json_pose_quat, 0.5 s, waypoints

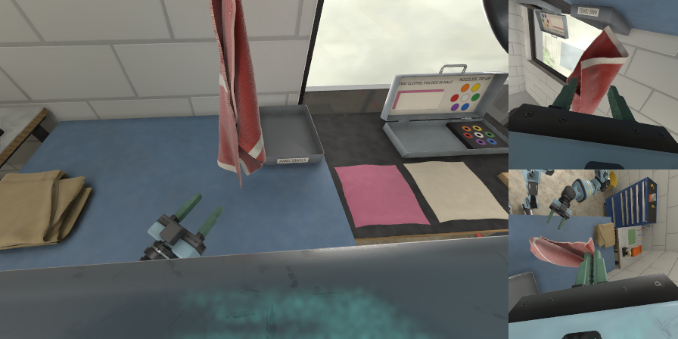R 469 -6 1416, -26 66 -71, -8 72 69, 4. L 343 89 993, 81 -59 0, 59 81 -1, 55. Base. Head -4 52. Camera 104 -5 1424, 62 -4 -79, -7 -100 0
{"right": {"position": [0.469, -0.006, 1.416], "rotation": [0.105, 0.086, -0.920, -0.367], "gripper": 0.004}, "left": {"position": [0.343, 0.089, 0.993], "rotation": [0.672, 0.214, 0.673, -0.225], "gripper": 0.055}, "base": [0.000, 0.000, 0.000], "head": [-0.067, 0.905]}

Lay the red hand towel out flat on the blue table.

{"right": {"position": [0.468, -0.006, 1.417], "rotation": [0.105, 0.084, -0.920, -0.367], "gripper": 0.002}, "left": {"position": [0.338, 0.033, 0.996], "rotation": [0.699, 0.100, 0.700, -0.106]}, "head": [-0.069, 0.902]}
